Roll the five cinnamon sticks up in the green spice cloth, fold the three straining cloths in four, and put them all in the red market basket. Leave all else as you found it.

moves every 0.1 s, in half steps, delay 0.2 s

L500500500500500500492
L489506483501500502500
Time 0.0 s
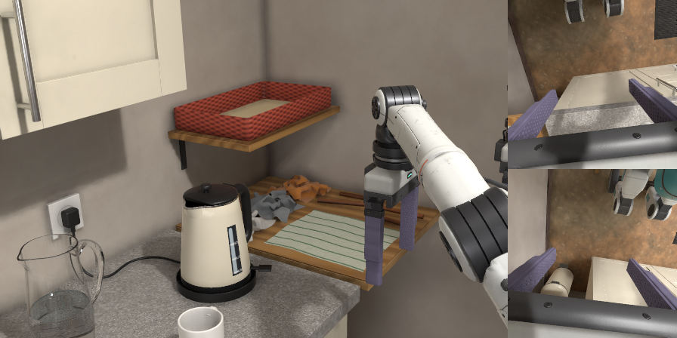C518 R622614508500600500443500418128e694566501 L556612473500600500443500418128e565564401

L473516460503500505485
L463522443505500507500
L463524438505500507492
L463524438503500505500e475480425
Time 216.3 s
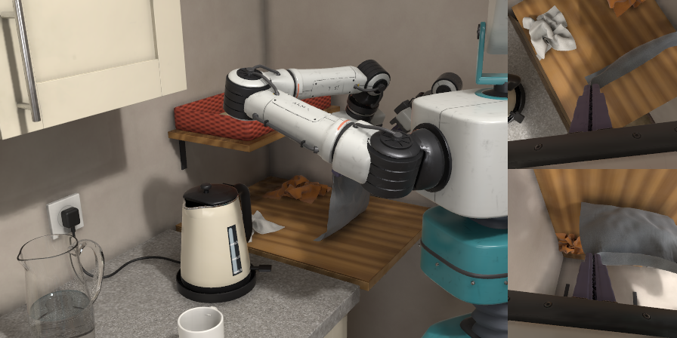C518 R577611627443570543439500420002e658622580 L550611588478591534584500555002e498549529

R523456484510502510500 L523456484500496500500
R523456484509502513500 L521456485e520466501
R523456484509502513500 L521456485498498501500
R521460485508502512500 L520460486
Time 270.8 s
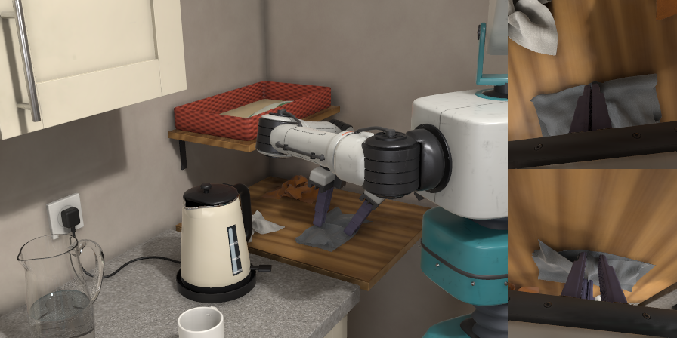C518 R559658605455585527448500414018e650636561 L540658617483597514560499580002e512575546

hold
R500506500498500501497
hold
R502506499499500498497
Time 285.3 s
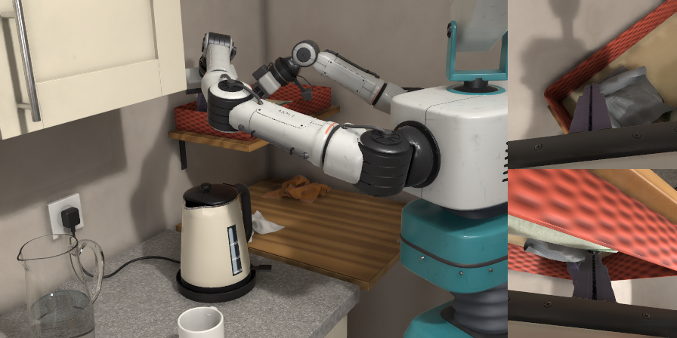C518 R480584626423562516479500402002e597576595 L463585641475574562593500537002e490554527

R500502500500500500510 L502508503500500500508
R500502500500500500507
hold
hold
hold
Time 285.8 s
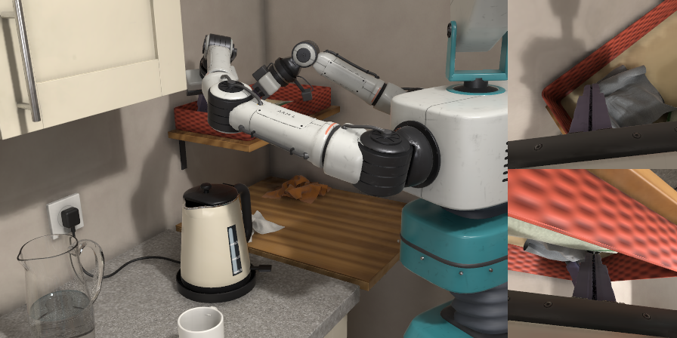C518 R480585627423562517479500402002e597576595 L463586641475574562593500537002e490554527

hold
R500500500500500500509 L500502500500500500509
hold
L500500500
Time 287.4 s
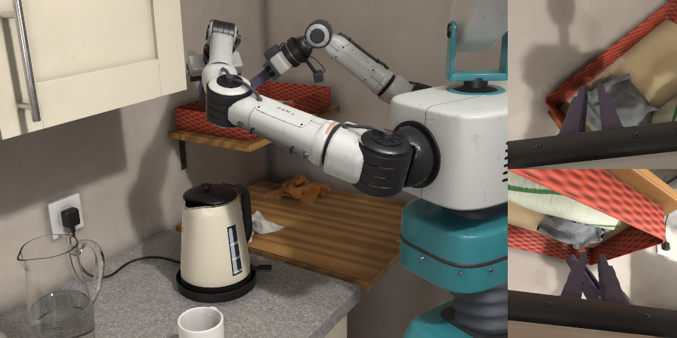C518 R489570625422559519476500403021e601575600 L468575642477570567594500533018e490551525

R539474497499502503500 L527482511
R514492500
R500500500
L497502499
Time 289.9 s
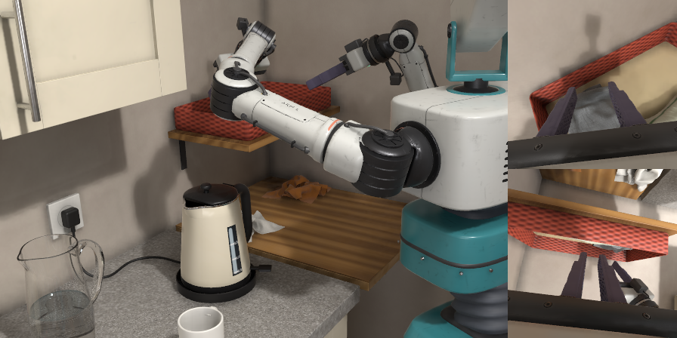C518 R538567631425548545449500414021e620602606 L478573645459562567586500552057e492548527

R545570516495508493500 L506516498502480503500
R540570519495510493500 L502520499501484502500
R535570520497510495500 L500526500501488502500
R524570520495506493500 L497532499501490502500
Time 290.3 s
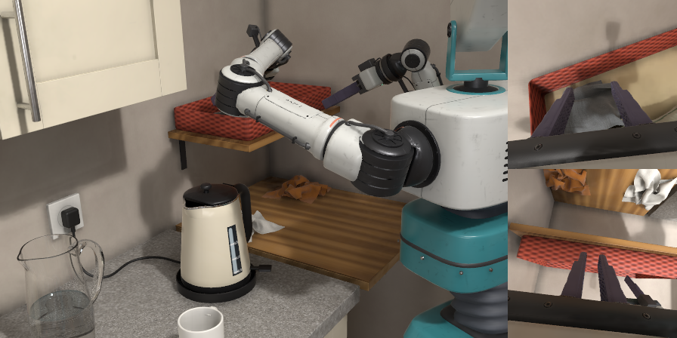C518 R548581635430552549443500418021e630613605 L480576644448559562577500564066e495547531

R513572523495502493500 L498530501500492500500
R508572526495500493500 L497526502500492500500
R507572524495500493500 L497524502501492502500
R504574524495502493500 L492516506
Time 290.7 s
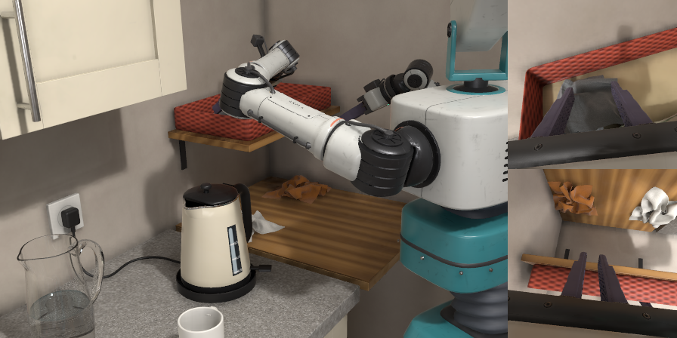C518 R554597639434556550439500421021e639622601 L480582644443558558571500570066e496549534

R503574525495502493500 L487506509500498500500
R499576527495502493500 L483502511
R497570524495502493500 L480502514
R497542514 L477504516
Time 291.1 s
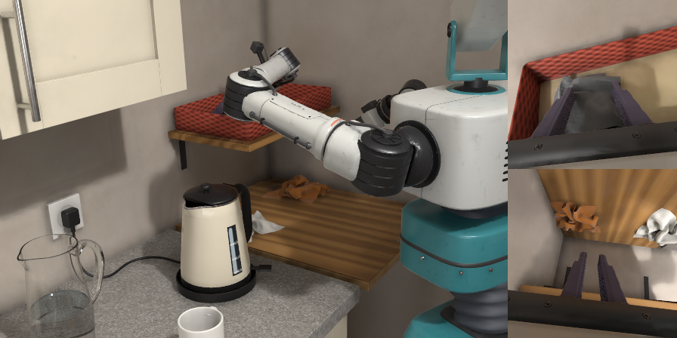C518 R555613645438561549438500421021e645627597 L478586646440557556568500573066e497551536

R501514504499500498500 L477504516
L479502515
R500498500 L480500514
L482500512
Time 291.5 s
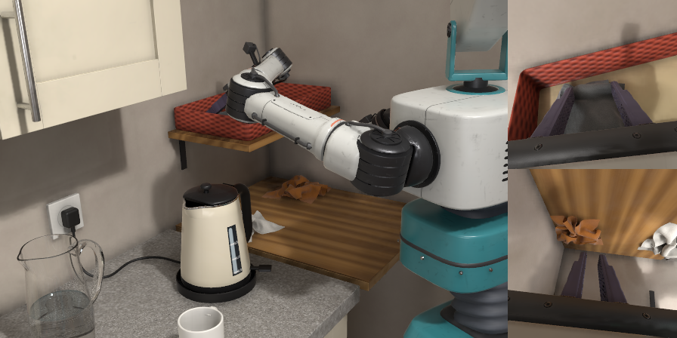C518 R555623648440564548438500422021e648629595 L473587649440558556568500573066e499553538

L485498510
L496488505500502500500
L502476499500504500500
L504464495500504500500
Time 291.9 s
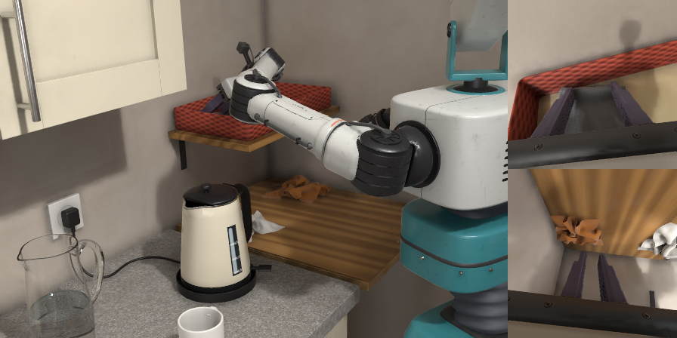C518 R555623648440564548438500422021e647629596 L469586652440557556568500573066e501554540

L510460493500506500497
L524460489501510502500
L537460480501512502500
L547458473502514499500
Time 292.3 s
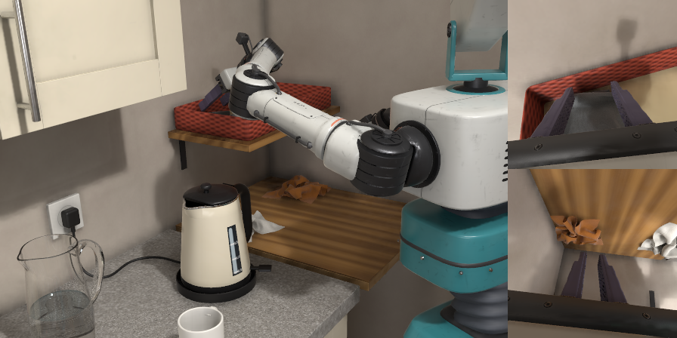C518 R555623648440564548438500422021e647629596 L470581651442558557570500571066e500551538

L553458468502516499500e480472463
L560458467500516500497
L560462467500514500500
L537476480500508500497
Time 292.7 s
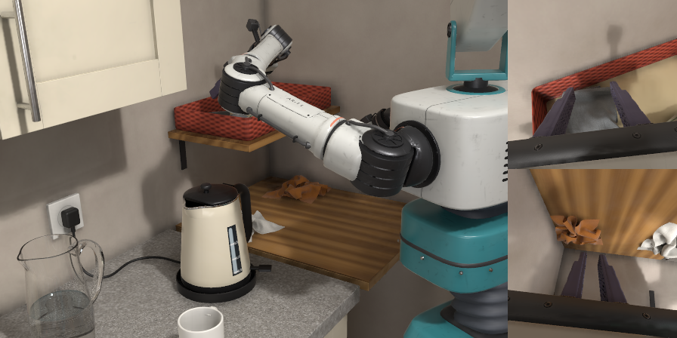C518 R555623648440564548438500422021e647629596 L480570645448556565578500562063e495546530

L513494494
L500502500500500500497
hold
L497500499500500500497
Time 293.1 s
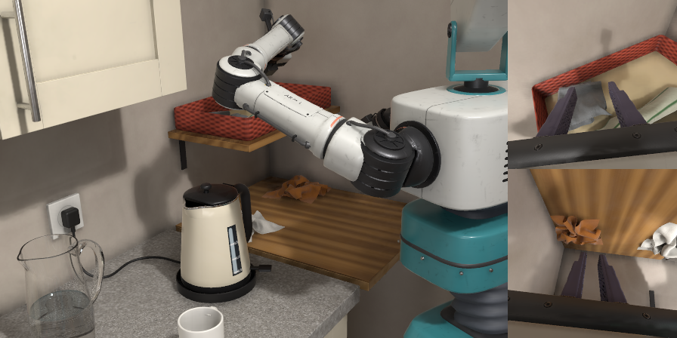C518 R555623648440564548438500422021e647629596 L489565641453556568582500557057e493543526

R498502497 L504498495
R488510489500494500500 L524490464496502498497
R474518479500490500500 L545482431492504496500
R469520473499488498500 L552480416491506494497
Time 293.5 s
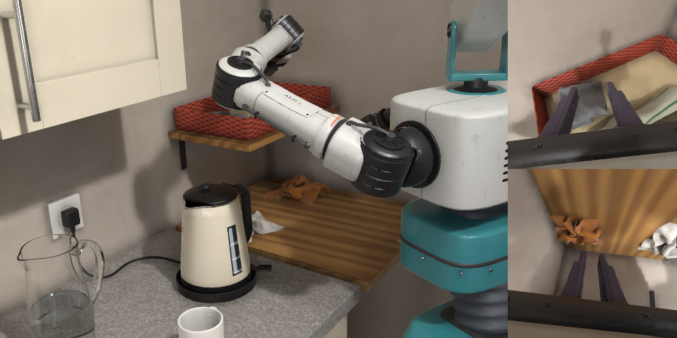C518 R554623648440564548438500422021e647629595 L489565640453556568582500557051e493543526

R468522471499486498500 L553486418491506494500
R468524474500488500500 L552492421491506494497e488480457
R468524474500488500500 L551494422491506494500e492480460
R468524474499488498500 L546508422488504493497
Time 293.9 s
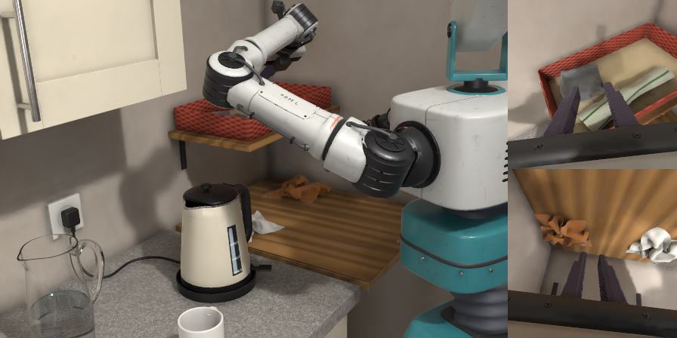C518 R548627643436565542445500416021e646630594 L499561624457561567584500554045e489539517

R466522472499488498500 L544526429484500491500
R465524473499486498500 L541536433483500490497
R465526473499486498500 L540542434482500488500
R461526471499488498500 L536544439480500489497
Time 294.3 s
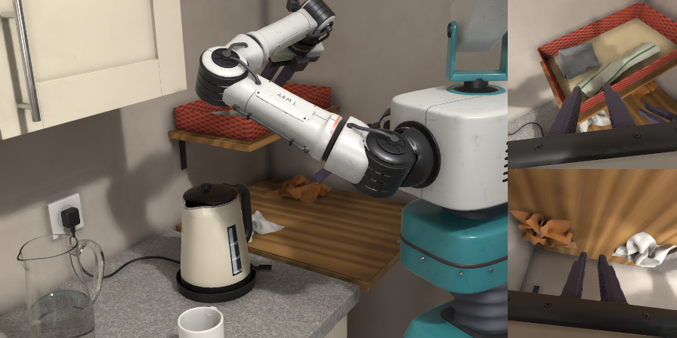C518 R541632637433566536453500412021e644631592 L510563607462568563586500551039e487537510

R461524471499488498500 L532548447482500491500
R462526473499488496500 L521556464487500492497
R461526471499488496500 L511564478491500494500e492516496
R461526471499488498500 L504570485491500494497
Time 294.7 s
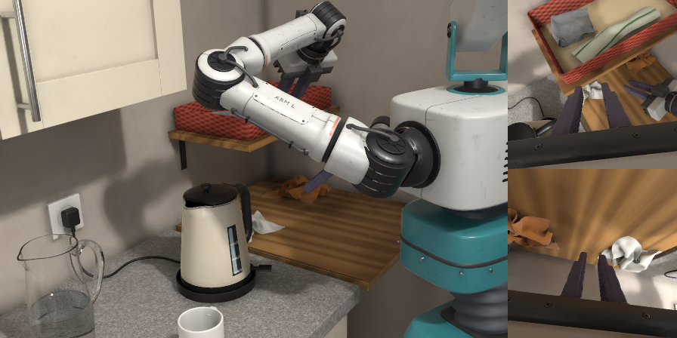C518 R532638631431567528462500407021e640631591 L517572594468578554586500551033e486538507

R461526471499488498500 L504570485491500494500
R461526471499488498500 L504574485491500494497
R460526469499488498500 L504576488492500496500
R459528472498488497500 L503578491492500496497
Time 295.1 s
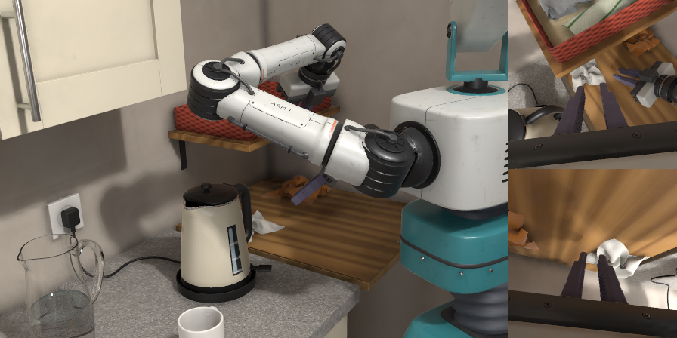C518 R524644625431569522471500404021e635631590 L519587589471583549586500551027e484543507

R462524473498490497500 L503574493492500496500
R477514484500494500500 L501548494e497514502
hold
R502500499
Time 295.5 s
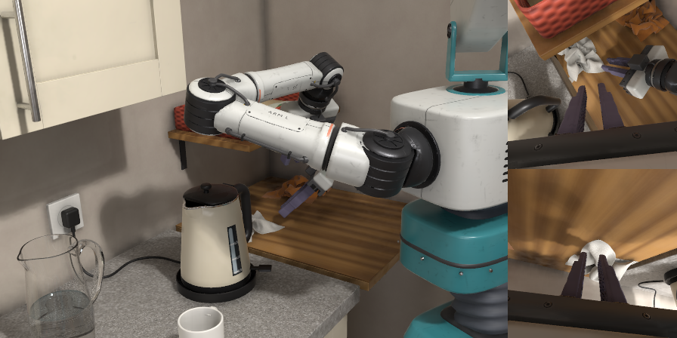C518 R515650618431571515479500402021e629629589 L520604587474586543586500551021e481550508

hold
hold
hold
R491514501500496500500
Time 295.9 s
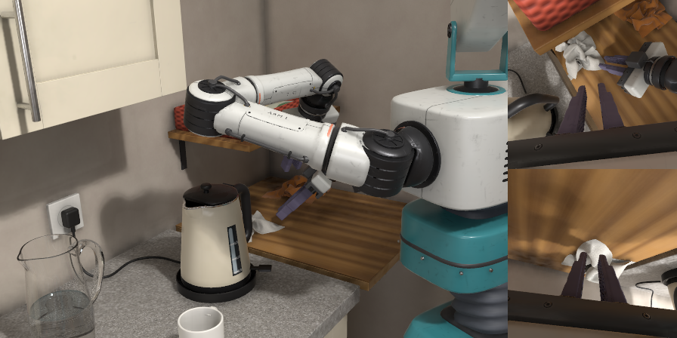C518 R514650618430570514480500402021e628629588 L520606587474586543586500551021e481550508

R484526501500494500500
R484528501500494500500
R488522501500494500500
R493516500500496500500
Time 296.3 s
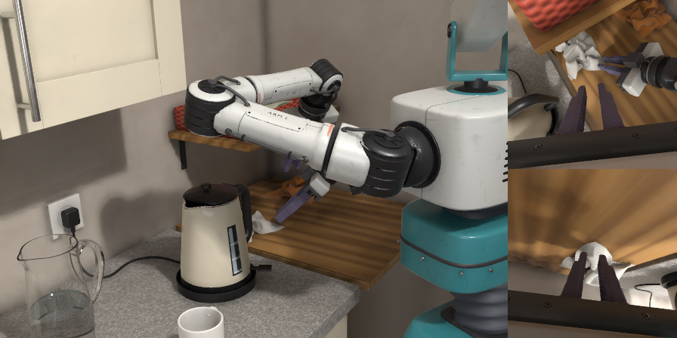C518 R512653618430570512482500402021e628629588 L520606587474586543586500551021e481550508

R497512499
R500508500
R500506500
hold
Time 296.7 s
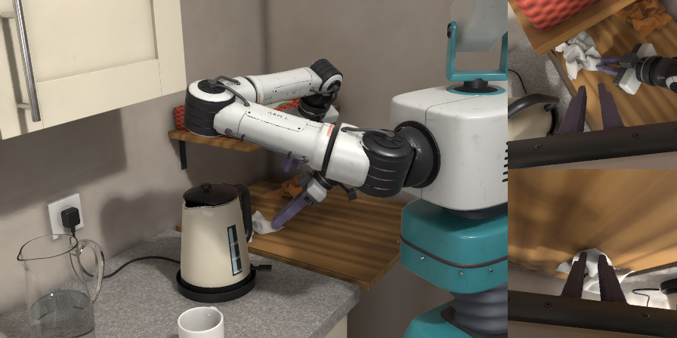C518 R510657618430570510485500401021e627628588 L520606587474586543586500551021e481550508

hold
R501504502499500498497
hold
hold
R502504499502500499496
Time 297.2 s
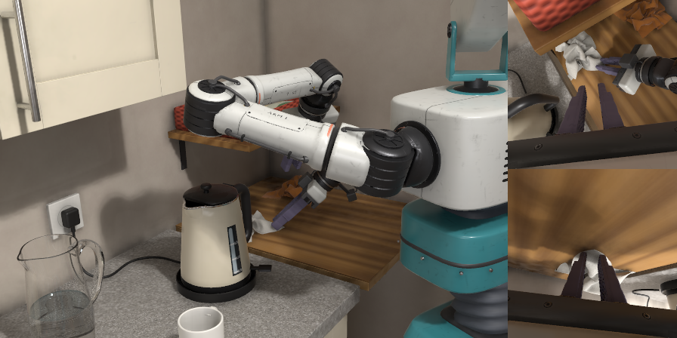C518 R510658618430570510485500401021e627629588 L520606587474586543586500551021e481550508

hold
R500504500500500500497
hold
R501504502499500498497
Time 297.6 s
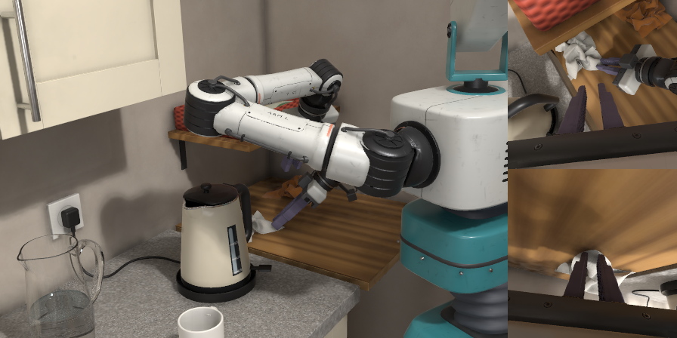C518 R510658618430570511486500401017e627629588 L520606587474586543586500551021e481550508

hold
R502504499499500498497
hold
R501504502500500500497
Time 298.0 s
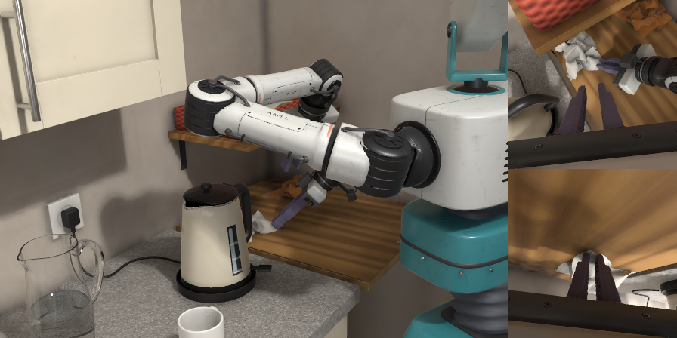C518 R510658618430570510486500401011e627628588 L520606587474586543586500551021e481550508

hold
hold
hold
hold
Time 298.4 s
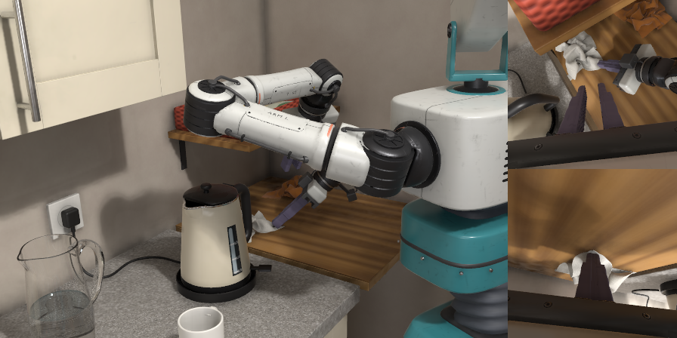C518 R510658618429570510486500401000e627629588 L520606587474586543586500551021e481550508

R500498500499500498512
R500492500499500498521
R500490500
R497492499500500500530
hold
R497500499
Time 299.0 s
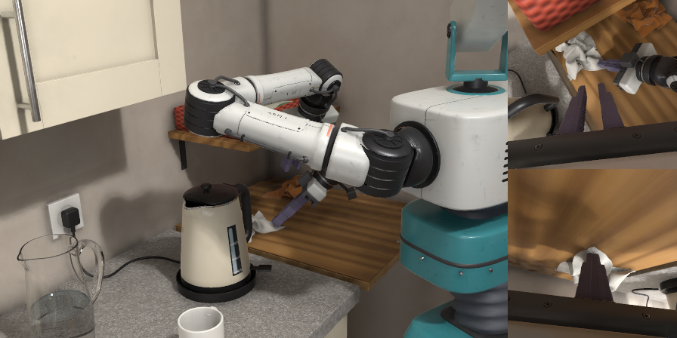C518 R510656618430571510486500401000e626628588 L520606587474586543586500551021e481550508

R499504498
R500506500
R498510501
R498512501
